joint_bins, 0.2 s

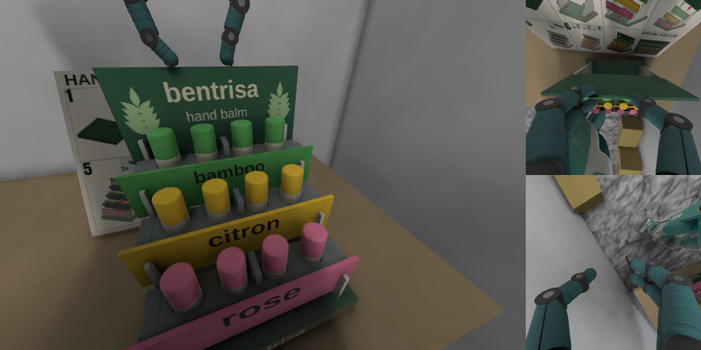R joints 121 119 -92 129 -66 98 90, 270 -399 342, 0 0 -100, -58 82 0, 48, tips 0 -33 145, 12 32 146, -12 32 147. L joints 104 101 -79 134 -66 86 28, 303 297 302, -1 -4 -100, 90 -44 1, 49, tips 0 34 146, 12 -32 147, -12 -32 147. Torso joints 478. Base. Head 44 33. Camera 172 62 292, 60 58 -55, 69 -72 0

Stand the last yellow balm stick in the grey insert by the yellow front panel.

128 128 128 128 128 128 128 97 128 128 128 128 128 128 128 128 128 130 127 129 129 130 129 130 99 128 128 128 128 128 128 128 128 128 128 128 128 128 128 128
